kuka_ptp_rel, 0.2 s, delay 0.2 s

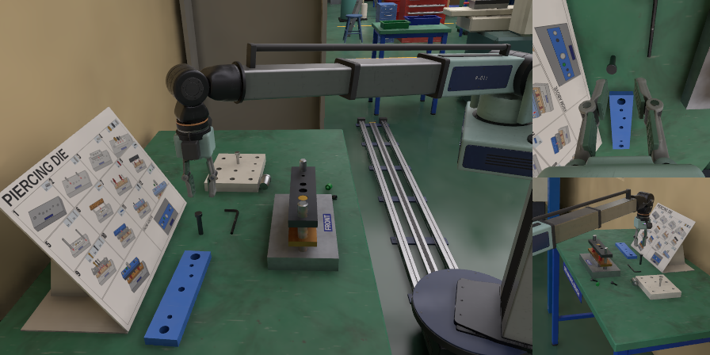R joints -49 96 233 234 0 -97 119, 648 698 119, -1 -1 -100, -94 -34 1, 33. Torso joints 614. Base. Camera 175 1352 556, 39 -80 -46, -91 -42 -4

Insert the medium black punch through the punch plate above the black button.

PTP_REL {A1 0.00, A2 -0.05, A3 0.2, A4 0.2, A5 0.00, A6 0.05, A7 0.00}
